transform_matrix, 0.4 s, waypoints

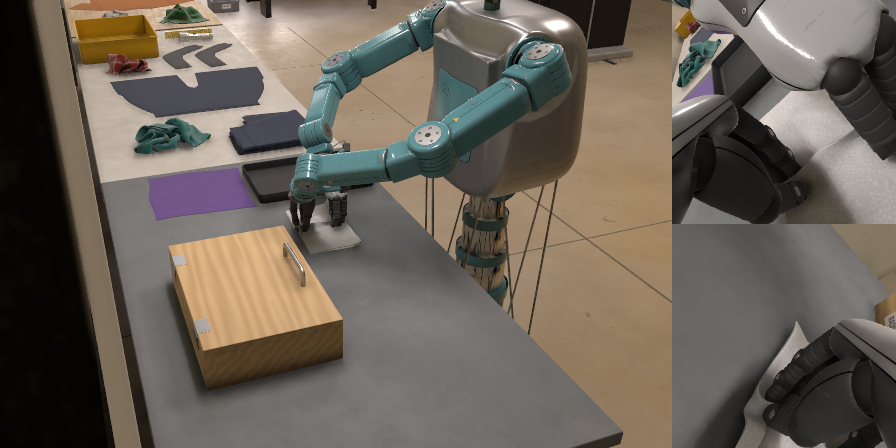R 446 12 865, 1 1 -100, -1 100 1, 0, tips 15 41 123, 21 56 124, 4 56 124. L 532 14 865, 0 -1 -100, -1 100 -1, 2, tips 16 -40 123, 21 -56 124, 4 -57 124. Base. Camera 991 1511 1736, -30 -82 -48, -94 34 0
right matrix: -1.000 -0.005 0.006 0.446 -0.005 1.000 0.007 0.012 -0.007 0.007 -1.000 0.865; gripper: 0.000; thumb: 0.015 0.041 0.123; index: 0.021 0.056 0.124; middle: 0.004 0.056 0.124
left matrix: -1.000 -0.008 0.001 0.532 -0.008 1.000 -0.013 0.014 -0.001 -0.013 -1.000 0.865; gripper: 0.002; thumb: 0.016 -0.040 0.123; index: 0.021 -0.056 0.124; middle: 0.004 -0.057 0.124
base: 0.000 0.000 0.000

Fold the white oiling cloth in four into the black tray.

right matrix: -1.000 -0.006 0.005 0.446 -0.006 1.000 0.006 0.013 -0.005 0.006 -1.000 0.867; thumb: 0.017 0.054 0.118; index: 0.020 0.047 0.121; middle: 0.005 0.052 0.123
left matrix: -1.000 -0.008 0.000 0.532 -0.008 1.000 -0.009 0.015 0.000 -0.009 -1.000 0.865; gripper: 0.000; thumb: 0.017 -0.054 0.118; index: 0.021 -0.046 0.121; middle: 0.004 -0.053 0.123
